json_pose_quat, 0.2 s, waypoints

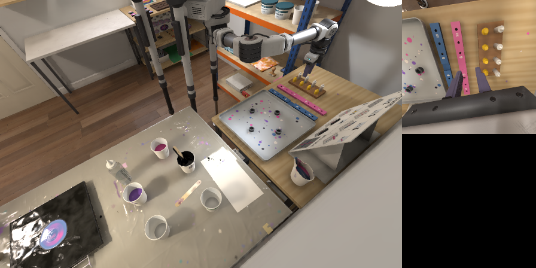R 752 50 146, 0 0 -100, 31 95 0, 30. Base. Camera 750 -942 774, -37 48 -79, 85 51 -9
{"arm": {"position": [0.752, 0.050, 0.146], "rotation": [0.002, -0.159, -0.987, 0.000], "gripper": 0.030}, "base": [0.000, 0.000, 0.000]}

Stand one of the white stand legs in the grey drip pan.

{"arm": {"position": [0.779, 0.098, 0.133], "rotation": [0.005, -0.187, -0.982, -0.003]}}
